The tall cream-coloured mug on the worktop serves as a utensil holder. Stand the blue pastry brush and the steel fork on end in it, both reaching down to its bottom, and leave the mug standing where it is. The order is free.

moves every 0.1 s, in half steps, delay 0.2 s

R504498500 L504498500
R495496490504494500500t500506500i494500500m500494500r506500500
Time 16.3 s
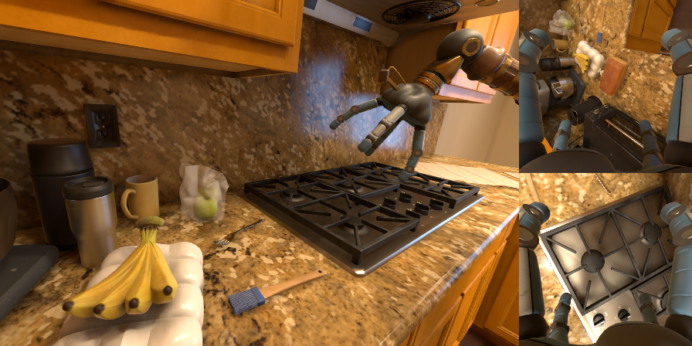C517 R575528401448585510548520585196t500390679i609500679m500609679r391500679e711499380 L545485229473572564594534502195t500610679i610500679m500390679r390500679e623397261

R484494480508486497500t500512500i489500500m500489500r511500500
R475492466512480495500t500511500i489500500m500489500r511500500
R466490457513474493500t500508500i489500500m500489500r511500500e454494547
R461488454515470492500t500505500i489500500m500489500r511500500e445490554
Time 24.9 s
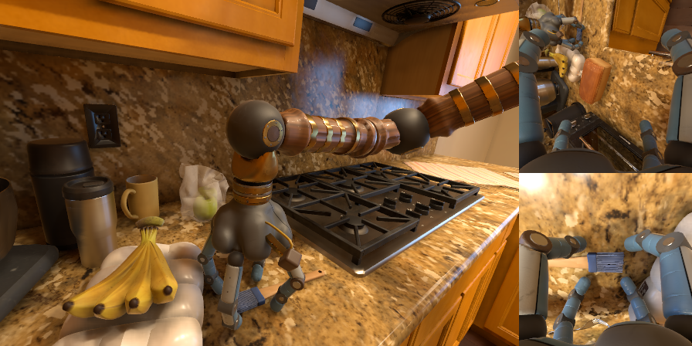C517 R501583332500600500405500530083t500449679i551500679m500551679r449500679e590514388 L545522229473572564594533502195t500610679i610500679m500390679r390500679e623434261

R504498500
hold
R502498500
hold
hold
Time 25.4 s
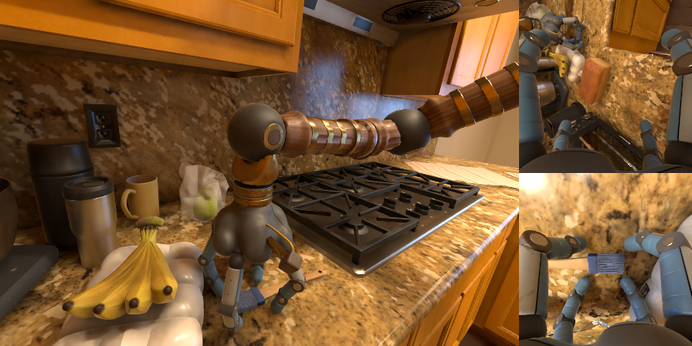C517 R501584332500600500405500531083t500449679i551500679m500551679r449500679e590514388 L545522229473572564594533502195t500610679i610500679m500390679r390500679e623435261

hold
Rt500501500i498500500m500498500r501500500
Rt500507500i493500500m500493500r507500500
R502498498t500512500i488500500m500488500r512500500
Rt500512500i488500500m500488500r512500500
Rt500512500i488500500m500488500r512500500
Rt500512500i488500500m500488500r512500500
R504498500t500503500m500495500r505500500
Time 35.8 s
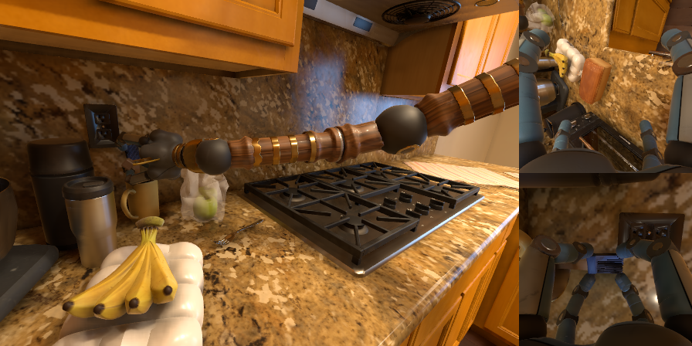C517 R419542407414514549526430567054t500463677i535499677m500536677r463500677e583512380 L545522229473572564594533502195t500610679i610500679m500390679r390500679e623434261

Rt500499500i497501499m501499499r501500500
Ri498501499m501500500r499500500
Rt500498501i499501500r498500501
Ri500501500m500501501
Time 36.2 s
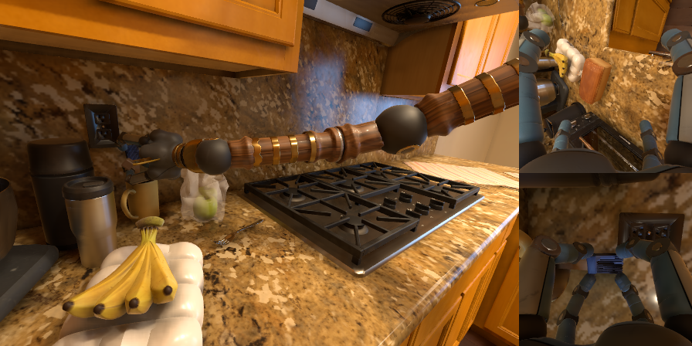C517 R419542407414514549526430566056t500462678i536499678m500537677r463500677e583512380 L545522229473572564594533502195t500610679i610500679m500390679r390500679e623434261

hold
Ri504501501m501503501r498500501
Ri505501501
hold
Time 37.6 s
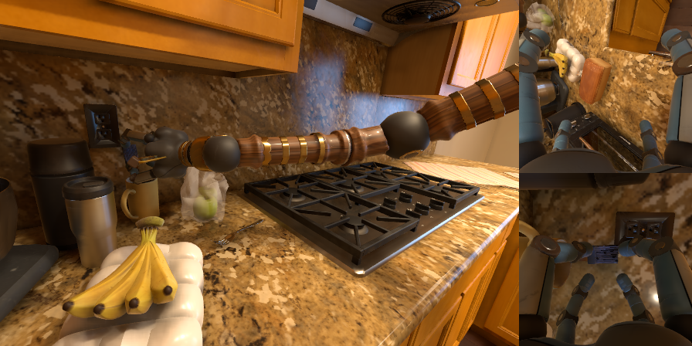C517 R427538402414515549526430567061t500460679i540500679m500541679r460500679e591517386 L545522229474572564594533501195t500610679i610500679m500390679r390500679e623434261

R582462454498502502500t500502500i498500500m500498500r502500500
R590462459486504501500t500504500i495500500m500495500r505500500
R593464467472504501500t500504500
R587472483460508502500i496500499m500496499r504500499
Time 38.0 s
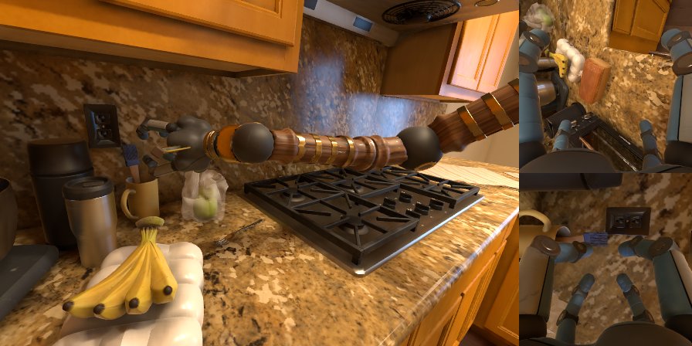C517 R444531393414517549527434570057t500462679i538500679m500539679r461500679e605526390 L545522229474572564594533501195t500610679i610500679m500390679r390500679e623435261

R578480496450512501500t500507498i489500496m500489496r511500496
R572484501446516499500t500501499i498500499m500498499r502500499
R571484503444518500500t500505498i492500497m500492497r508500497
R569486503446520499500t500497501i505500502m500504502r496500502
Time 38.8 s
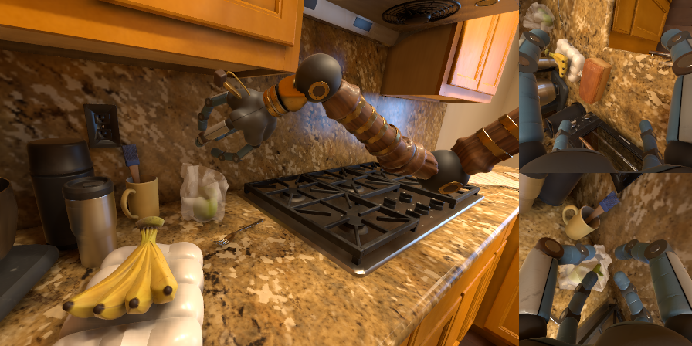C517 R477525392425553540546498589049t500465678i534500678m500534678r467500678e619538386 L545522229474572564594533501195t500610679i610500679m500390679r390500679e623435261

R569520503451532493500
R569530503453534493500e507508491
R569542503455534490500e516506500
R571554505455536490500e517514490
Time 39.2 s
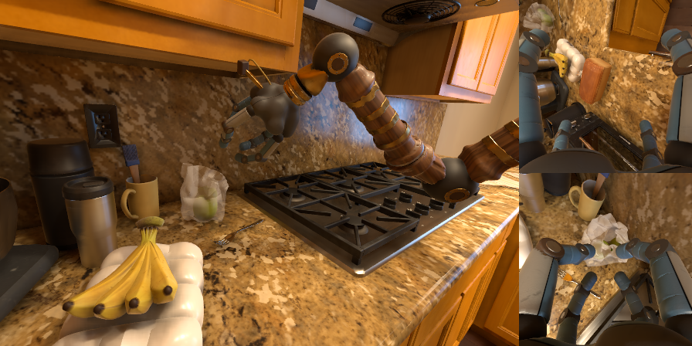C517 R493530392436570533566527570049t500465679i535500679m500534679r466500678e622541382 L545522229473572564594533501195t500610679i610500679m500390679r390500679e623435261

R571564505457540488500e517524472
R567566503461540488500
R562564502463538488500
R552554501471530489500
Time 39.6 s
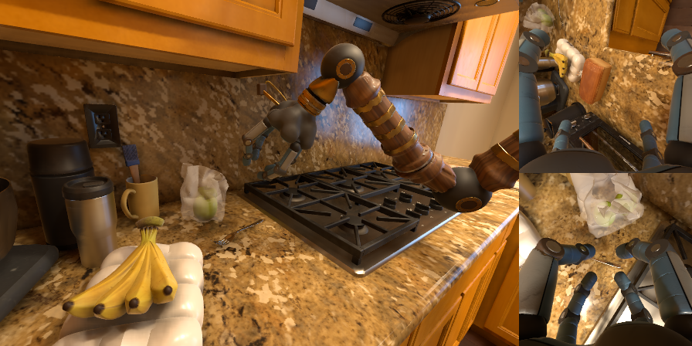C517 R508544393450583524584539538049t500465679i535500679m500534679r466500678e627547377 L545522229473572564594533501195t500610679i610500679m500390679r390500679e623435261

R538538502481522490500
R522520502489512493500
hold
hold
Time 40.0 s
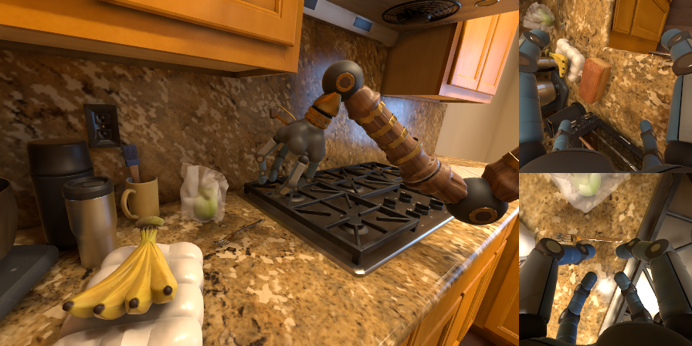C517 R516553393459590518591538516049t500465679i535500679m500534679r466500678e630550372 L545522229473572564594533502195t500610679i610500679m500390679r390500679e623435261

hold
hold
hold
R504498500
hold
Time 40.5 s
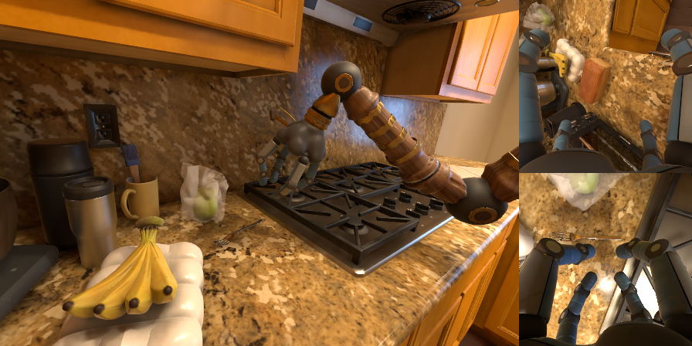C517 R516554394460590518591537516049t500465679i535500679m500534679r466500678e630550373 L545522229473572564594533502195t500610679i610500679m500390679r390500679e623435261

hold
R492516505497502492500
R479536510492502485500e471474533
R469552515490500479500e463460550
R466562518487500475500e451452549
R464566518487500473500e445444550
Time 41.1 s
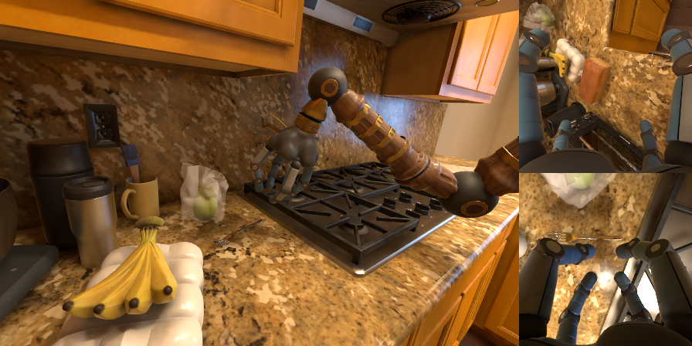C517 R512561395470594514595528514049t500465679i535500679m500534679r466500678e625545379 L545522229473572564594533502195t500610679i610500679m500390679r390500679e623435261

R465564516487498473500e440442544
R475554515488500477500e445446536
R483544508488500481500e453450529
R491532507491500487500e461462516
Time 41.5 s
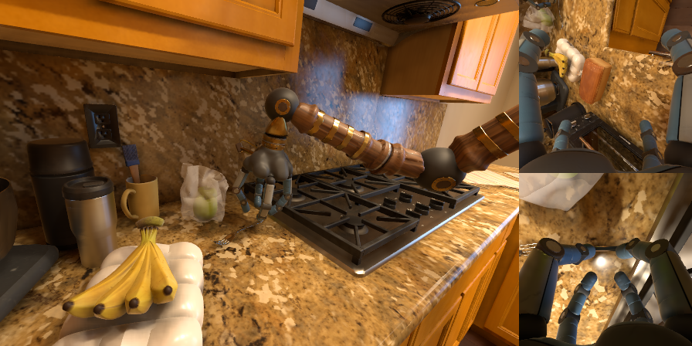C517 R505577399491599505599508512049t500465679i535500679m500534679r466500678e613533388 L545523229473572564594533502195t500610679i610500679m500390679r390500679e623435261

R496524502495500490500
R500512500497500494500
hold
hold
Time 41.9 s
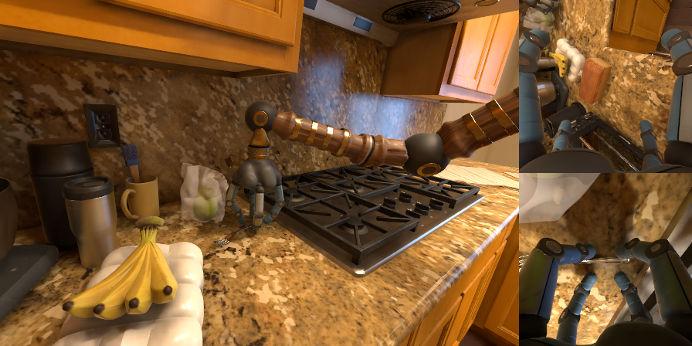C517 R503583400500600500599500512049t500465679i535500679m500534679r466500678e607527390 L545522229473572564594533502195t500610679i610500679m500390679r390500679e623434261

hold
hold
hold
R502500500
R502504500
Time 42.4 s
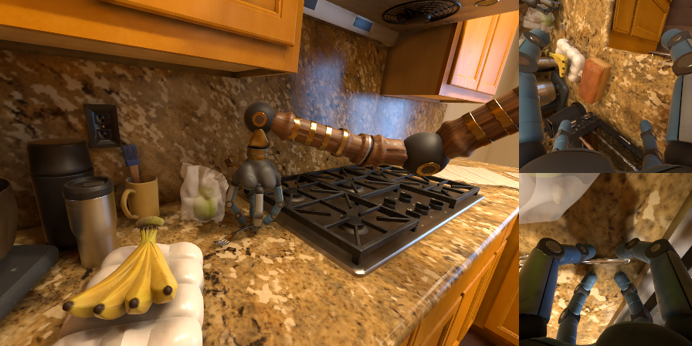C517 R503583400500600500599500512049t500465679i535500679m500534679r466500678e607527390 L545522229473572564594533502195t500610679i610500679m500390679r390500679e623434261

R502506500
R504506500
R504508500
R504498500t500499500
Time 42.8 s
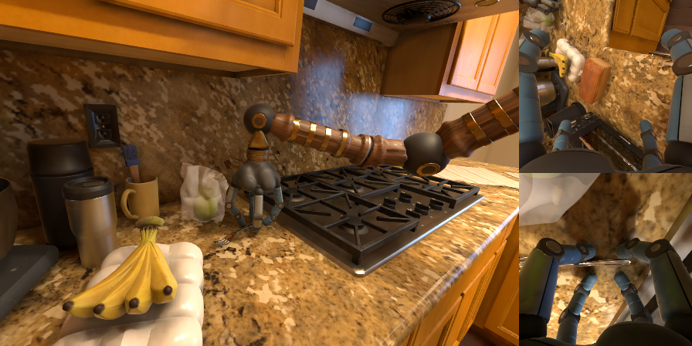C517 R503584400500600500599500512049t500466679i535500679m500534679r466500678e607527390 L545522229473572564594533502195t500610679i610500679m500390679r390500679e623434261

Rr499500500
R502498500
hold
hold
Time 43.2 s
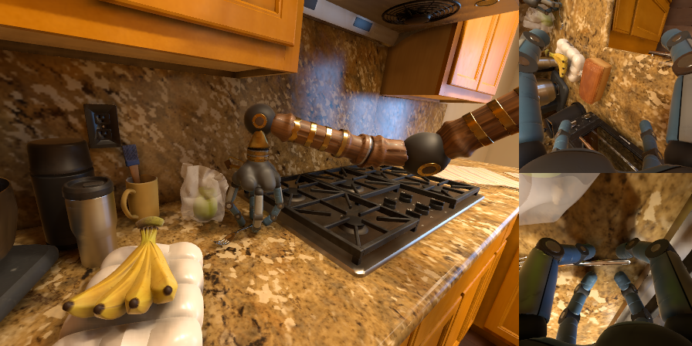C517 R503584400500600500599500512050t500465679i535500678m500534679r466500678e607527390 L545522229473572564594533501195t500610679i610500679m500390679r390500679e623435261

hold
R504500500
Rt500502500i498500500m500498500r502500500
Rt500504500i496500500m500496500r504500500
hold
Rt500504500i496500500m500496500r504500500
Rt500504500i496500500m500496500r504500500
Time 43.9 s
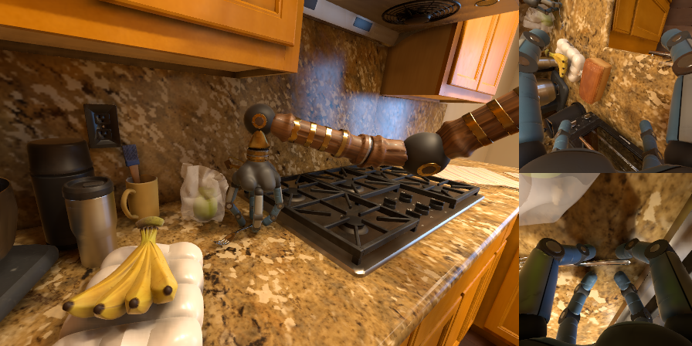C517 R503584400500600500599500512046t500467679i533500679m500533679r467500679e607527390 L545522229473572564594533502195t500610679i610500679m500390679r390500679e623435261

Rt500504500i496500500m500496500r504500500
Rt500504500i496500500m500496500r504500500
Rt500504500i496500500m500496500r504500500
Rt500504500i495500500m500496500r504500500
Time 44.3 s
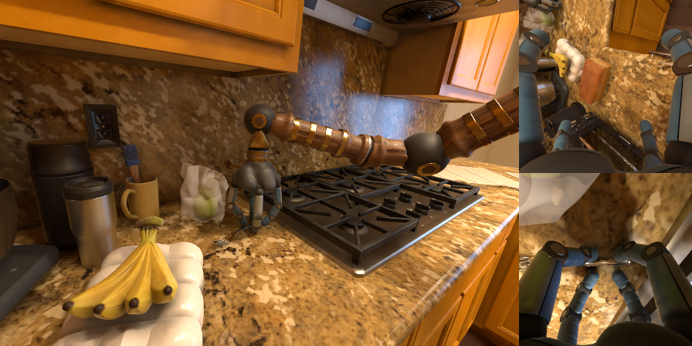C517 R503584400500600500599500512036t500473679i528500679m500528679r472500679e607527390 L545522229473572564594533502195t500610679i610500679m500390679r390500679e623435261

R504502498t500504500i495500500m500495500r505500500
Rt500504500i495500500m500495500r505500500
Rt500504500i495500500m500495500r505500500
Rt500505500i495500500m500495500r505500500
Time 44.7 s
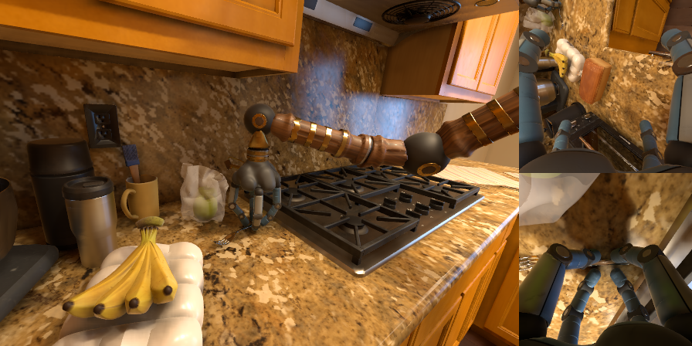C517 R503584400500600500599500512026t500478679i523500679m500523679r477500679e607527390 L545522229473572564594533502195t500610679i610500679m500390679r390500679e623435261

R502502500t500505500i495500500m500495500r505500500
Rt500505500i495500500m500495500r505500500
Rt500505500i495500500m500495500r505500500
Rt500499500i495500500m500495500r500499500
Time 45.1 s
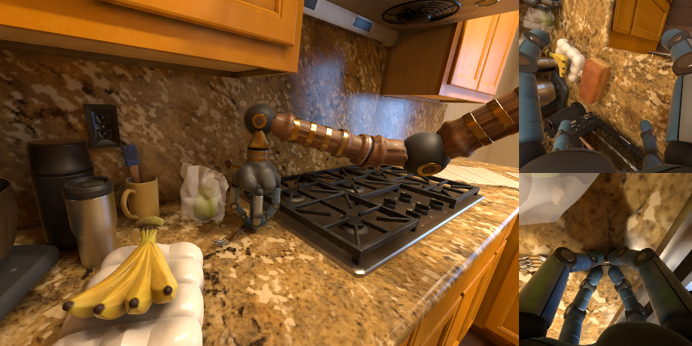C517 R503584400500600500599500512015t500483679i517500679m500517679r482500679e606527390 L545522229473572564594533502195t500610679i610500679m500390679r390500679e623435261

Rt500499500i494500500m500494500
Ri494500499m500494499
Ri493500499m500493499
Rt500506497i491501495m501491495r508500496
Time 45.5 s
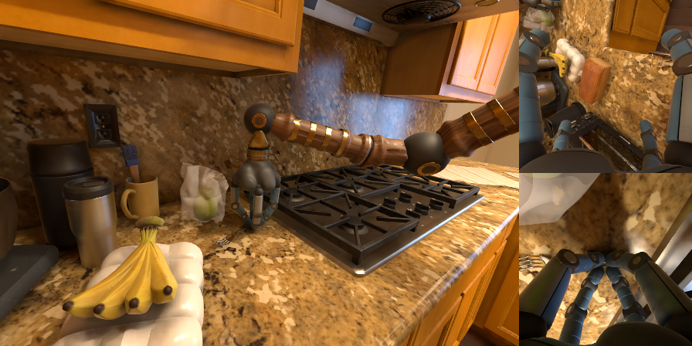C517 R503583400500600500599500512010t500484679i512499680m499513680r483500679e606527390 L545522229473572564594533502195t500610679i610500679m500390679r390500679e623435261

Rt500517490i475501483m501474483r525500485
Rt500527482i462502468m502461468r537500473
Rt500528480i457502463m502457463r538500469
Rm503458464
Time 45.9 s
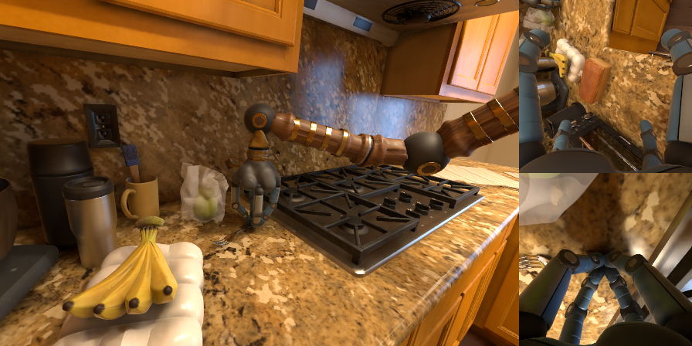C517 R503584400500600500599500512003t500488677i510498679m497510679r488499677e606527390 L545522229473572564594533501195t500610679i610500679m500390679r390500679e623435261

hold
hold
R495490494503492506500
R485478493505484512500
R479464494510478515500i458502464
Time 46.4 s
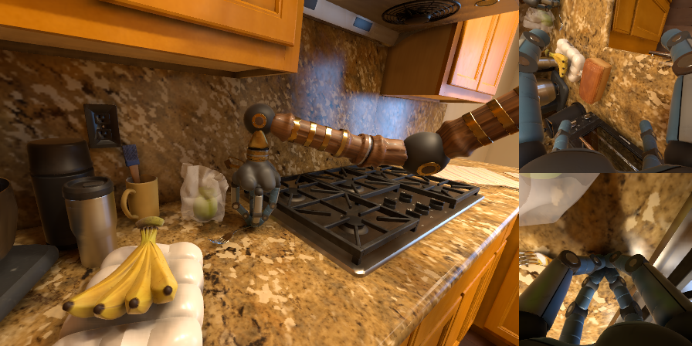C517 R503583400500600501599500513002t500489677i509498679m497510679r488499677e607527390 L545522229473572564594533502195t500610679i610500679m500390679r390500679e623435261

R477454492512474517500
R479448490514474519500
R483446490516474517500
R488442485516474517500
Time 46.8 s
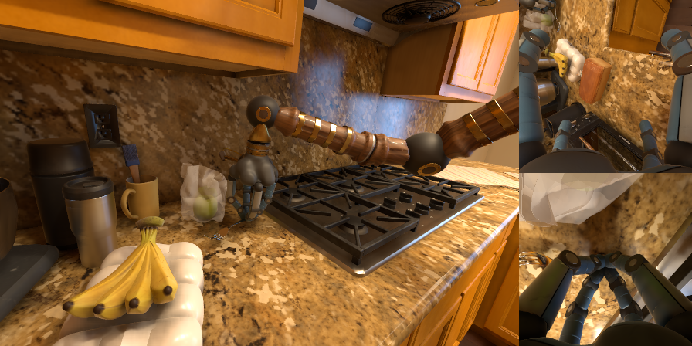C517 R497576398487599507595510531002t500489677i509498679m497510679r489499676e609527392 L545522229473572564594533502195t500610679i610500679m500390679r390500679e623434261

R492438483516474517500
R496436482518474514500
R500434478518474514500
R500432478520474514500
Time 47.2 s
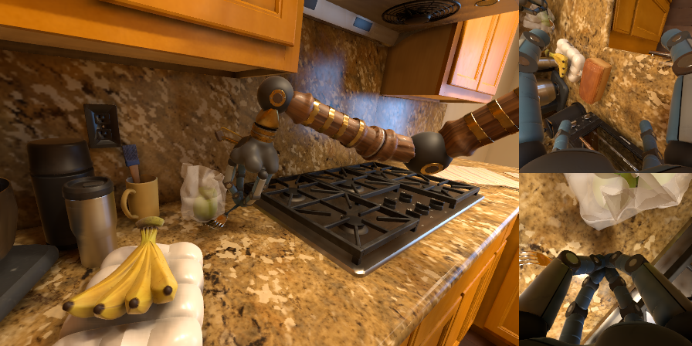C517 R493563395473595516585516551002t500489677i509498679m497510679r489499676e613527395 L545522229474572564594533501195t500610679i610500679m500390679r390500679e623435261

R500434478520474514500
R498436480521476512500
R494438480523476512500
R490442483523476512500
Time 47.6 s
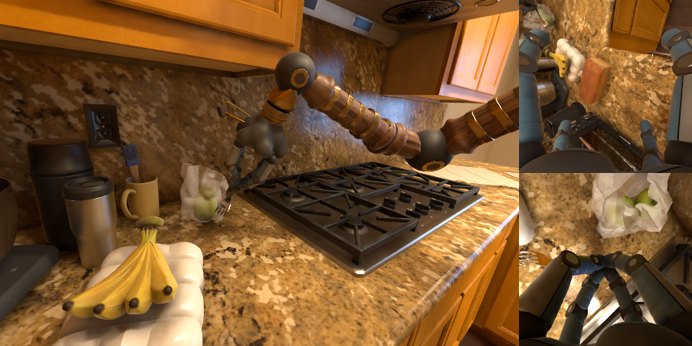C517 R492548391459588523571515569002t500489677i509498679m497510679r489499676e615525399 L545522229474572564594533501195t500610679i610500679m500390679r390500679e623435261

R488446485523478510500
R485448487523478510500
R481454488525478512500
R475458492527480511500
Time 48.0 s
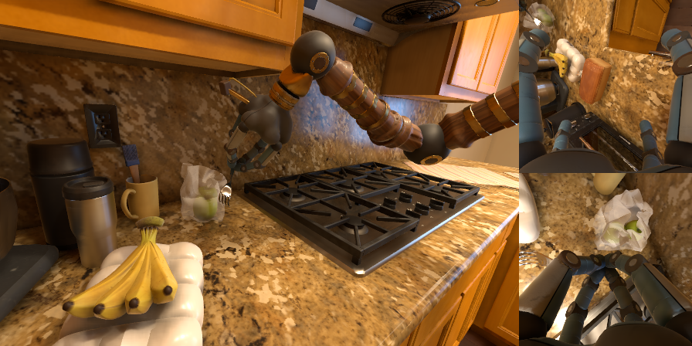C517 R489535388447579530556506583002t500489677i509498679m497510679r489499676e615520403 L545522229474572564594533501195t500610679i610500679m500390679r390500679e623435261

R471462495527480509500e489484507
R468468497527480509500e489498495
R464472500527482511500e489508487
R460476502529484509500e487498493
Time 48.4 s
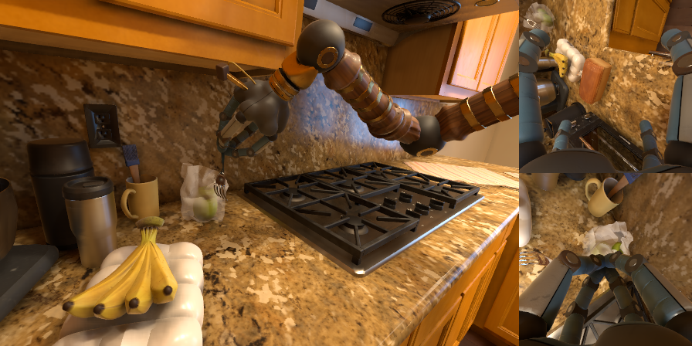C517 R482527386436568536542491590002t500489677i509498679m497510679r489499676e613518404 L545522229473572564594533502195t500610679i610500679m500390679r390500679e623434261

R456478504531484509500e484490500
R452482507531484511500e485504487
R450488507531486509500e484508481
R450488507533486509500e481494490
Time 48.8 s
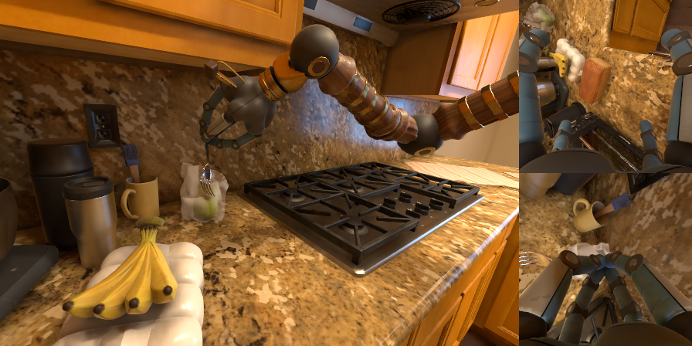C517 R473522387428556541533475591002t500489677i509498679m497510679r489499676e611516404 L545522229473572564594533502195t500610679i610500679m500390679r390500679e623434261

R448488507533486509500e481500488
R448490507533488509500e478510478
R449490509533490507500e474500482
R451488509531492507500e473484491
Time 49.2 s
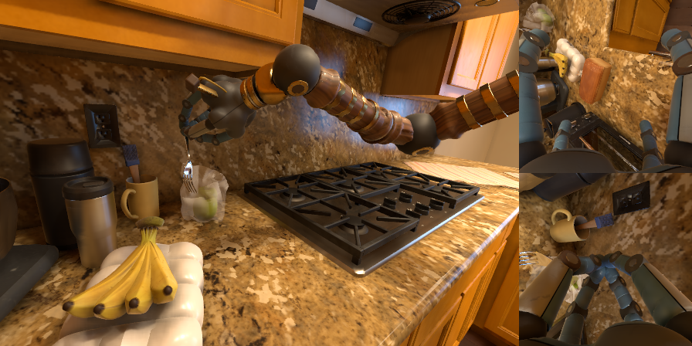C517 R458519389420539545524452584002t500489677i509498679m497510679r489499676e606517400 L545523229473572564594533502195t500610679i610500679m500390679r390500679e623435261

R455488509529492507500
R466492505525494506500
R478494504517496504500
R490496501508498503500
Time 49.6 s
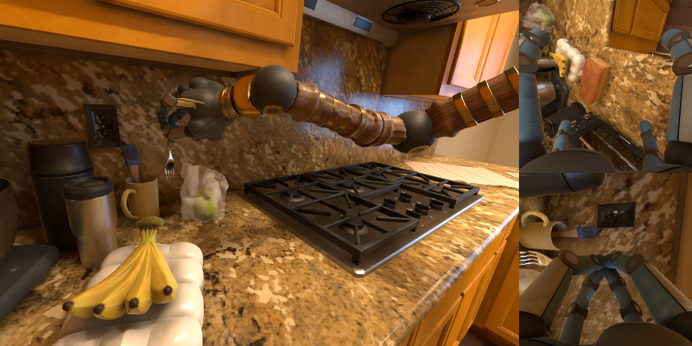C517 R448517391416526548522437574002t500489677i509498679m497510679r489499676e602514399 L545522229473572564594533502195t500610679i610500679m500390679r390500679e623434261

hold
R504496500
hold
R500496502
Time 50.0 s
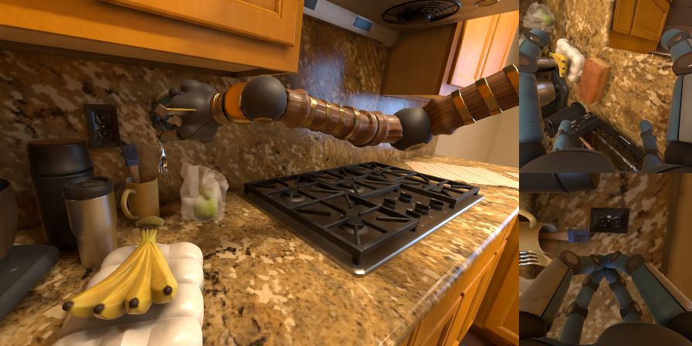C517 R444516391415521548522431569002t500489677i509498679m497510679r489499676e600513398 L545522229473572564594533502195t500610679i610500679m500390679r390500679e623434261

R481496514502498500500e484506481
R460496526504498498500e469500473
R441500538504500498500
R428498547506498497500
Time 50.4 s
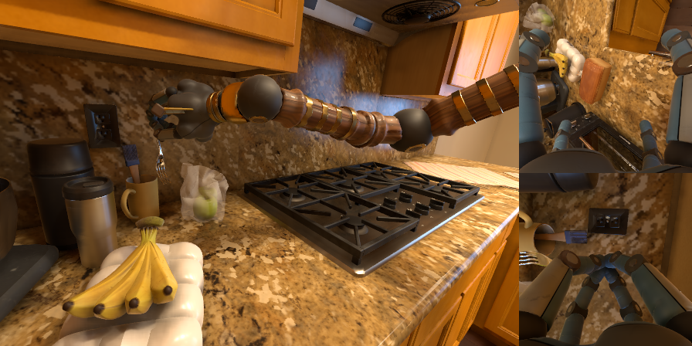C517 R439516394415521548521430568002t500489677i509498679m497510679r489499676e597513396 L545522229473572564594533502195t500610679i610500679m500390679r390500679e623434261

R427504550506498497500
R434514545506498497500
R464540526504498498500
R495560509
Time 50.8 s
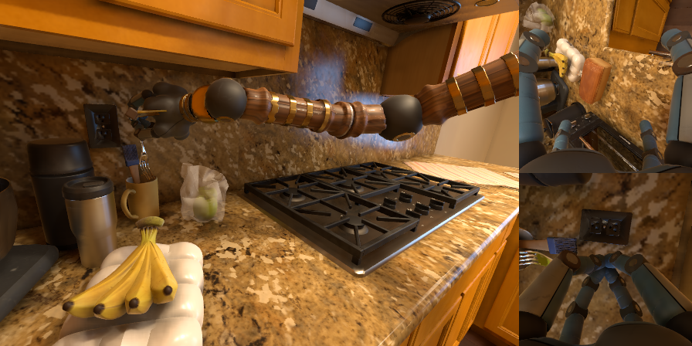C517 R424518404415520548520427566002t500489677i509498679m497510679r489499676e588506393 L545523229473572564594533502195t500610679i610500679m500390679r390500679e623434261

R508572497
R508568495
R508564497
R506556499
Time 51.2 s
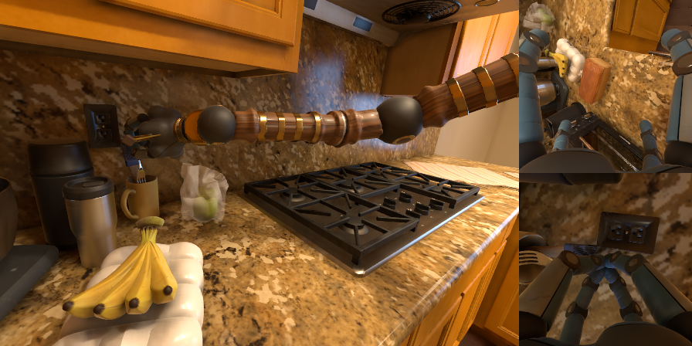C517 R421532406415521548519426565002t500489677i509498679m497510679r489499676e585508388 L545522229473572564594533502195t500610679i610500679m500390679r390500679e623434261

R506548499
R504538498
R504518500
hold
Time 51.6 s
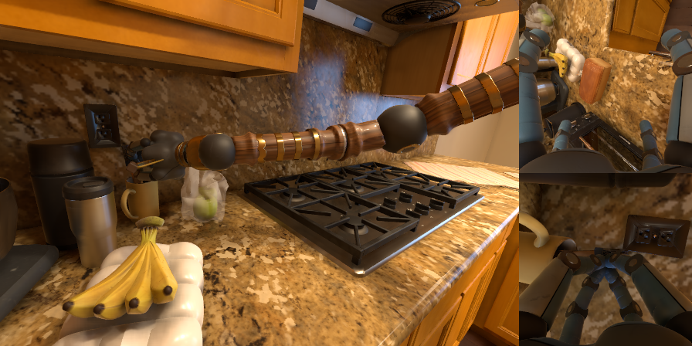C517 R421545405415520548519426565002t500489677i509498679m497510679r489499676e585512383 L545522229473572564594533502195t500610679i610500679m500390679r390500679e623434261

hold
hold
hold
hold
hold
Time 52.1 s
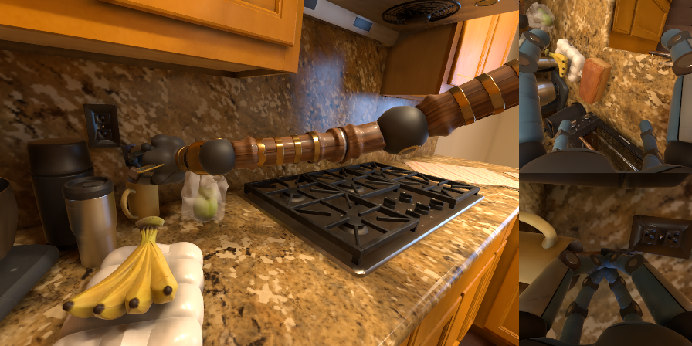C517 R421546405415521548519426565002t500489677i509498679m497510679r489499676e585513382 L545522229473572564594533502195t500610679i610500679m500390679r390500679e623434261

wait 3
R506500499
R506504499
R504506500
R504504498
R504504498
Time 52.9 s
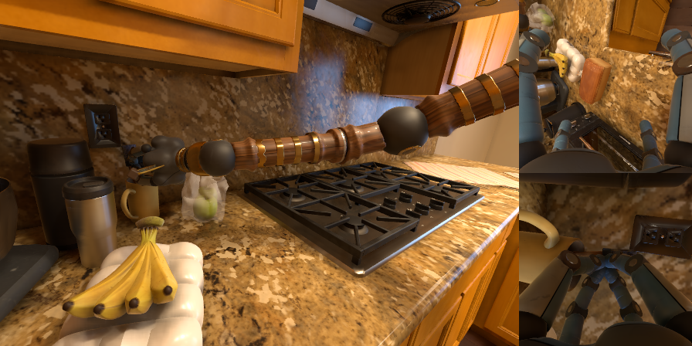C517 R421547406415521548519426565002t500489677i509498679m497510679r489499676e584513382 L545522229473572564594533502195t500610679i610500679m500390679r390500679e623434261

R504506500
R506510499
R506496499
hold
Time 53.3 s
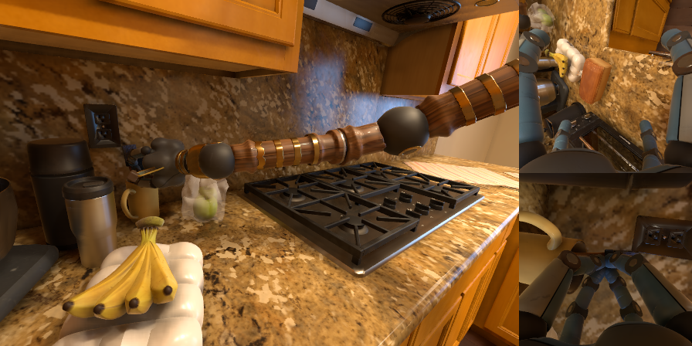C517 R421548405415520548519426565002t500489677i509498679m497510679r489500676e584513381 L545522229473572564594533502195t500610679i610500679m500390679r390500679e623434261

R504496500
hold
hold
hold
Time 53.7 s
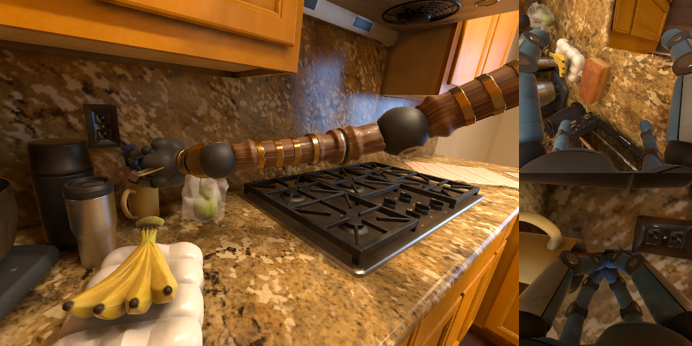C517 R421548406415521548519426565002t500489677i509498679m497510679r489500676e584513381 L545523229474572564594533501195t500610679i610500679m500390679r390500679e623434261

Rt500523483i462502468m503462468r533500474
Rt500511492i480502484m503479484r517500488
Rt500496499i503502496m503502496r498500499
Rt500491502i511502500m503510500r490500503
Rt500491503i511502501m503510501r491500503
Rt500492503i509501502m502509502
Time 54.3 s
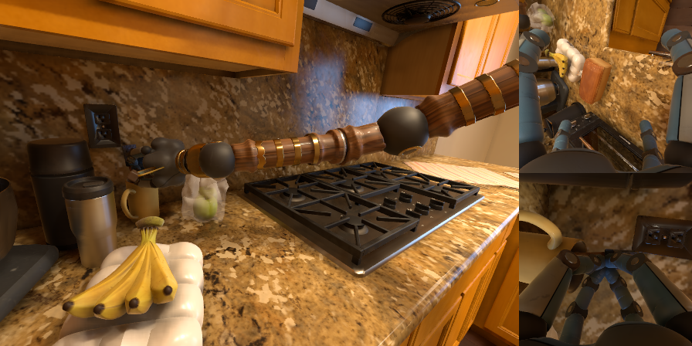C517 R421548405415521548518426565006t500487676i512499677m498513677r488500676e584513381 L545522229473572564594533502195t500610679i610500679m500390679r390500679e623434261

Rt500498501i503500501m500503501
hold
hold
hold
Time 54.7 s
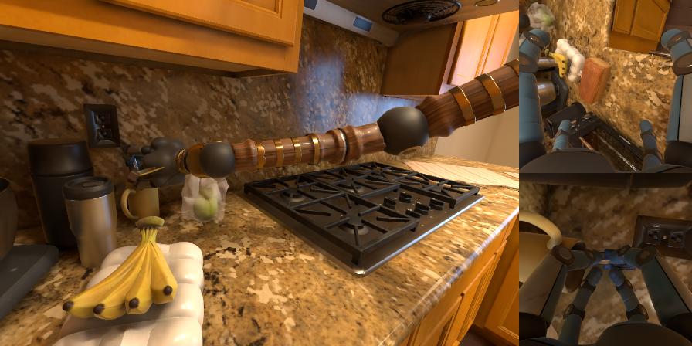C517 R421548405415521548519426565023t500479679i521500679m500521679r480500679e584513381 L545522229473572564594533502195t500610679i610500679m500390679r390500679e623434261

R525486487
R548474473t500497500i502500500m500502500r497500500
R559468468t500492500i508500500m500508500r491500500
R565464465500502500500t500487500i513500500m500513500r486500500
R572460459t500487500i514500500m500514500r486500500
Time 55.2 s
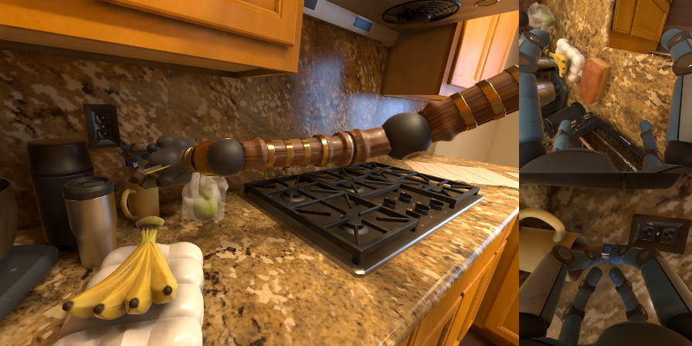C517 R429544401415521548518426565028t500476679i523500679m500523679r477500678e592518386 L545522229474572564594533501195t500610679i610500679m500390679r390500679e623434261

R578458454
R578456456
R574460458
R559468468
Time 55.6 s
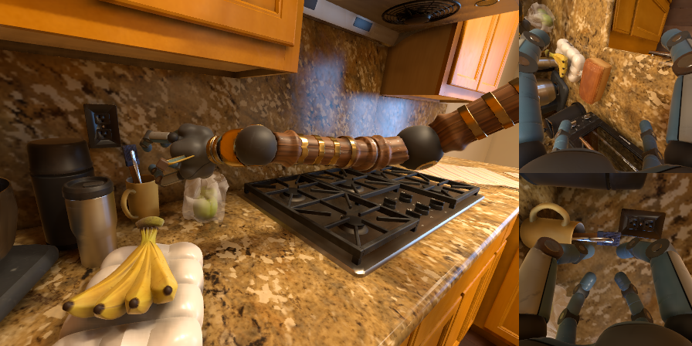C517 R446536391415521548518426565054t500463679i537500679m500537679r463500678e605525391 L545522229474572564594533501195t500610679i610500679m500390679r390500679e623434261

R542478476
R523486488
hold
hold
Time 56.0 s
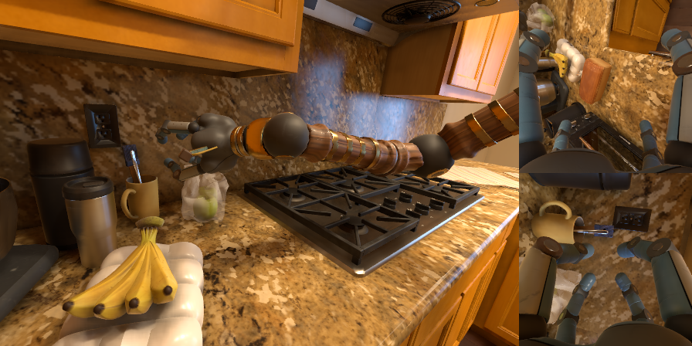C517 R455531386415521548518426565055t500463679i537500679m500537679r463500678e611529392 L545522229473572564594533501195t500610679i610500679m500390679r390500679e623434261

hold
hold
hold
hold
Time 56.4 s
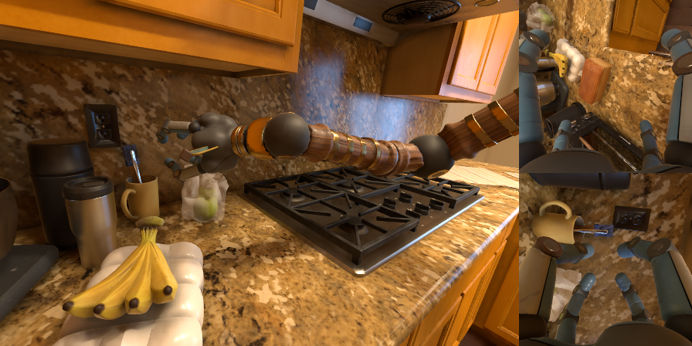C517 R455531386415521549519426565055t500463679i537500679m500537679r463500678e611529392 L545522229473572564594533502195t500610679i610500679m500390679r390500679e623434261

hold
hold
hold
hold
